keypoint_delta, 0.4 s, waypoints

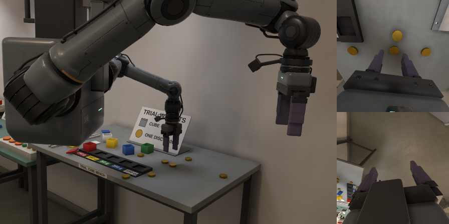R 285 176 762, 0 100 0, -7 0 -100, 94. L 35 506 1567, 0 100 0, 73 0 68, 50. Base. Camera 595, 1 20 98, 100 -5 0

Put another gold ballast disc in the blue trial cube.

R500500500500500500500501500 L515526495501500499499500501 B500500500
